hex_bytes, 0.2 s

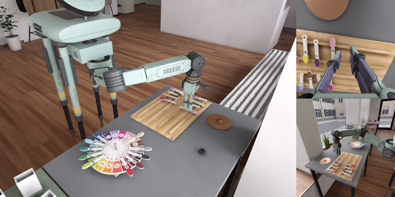R 206 616 861, -1 100 0, -53 0 -85, 23. Base. Camera 690, 0 55 83, 100 1 0

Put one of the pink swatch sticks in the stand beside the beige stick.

8976B389B8017FE848CF2800800800
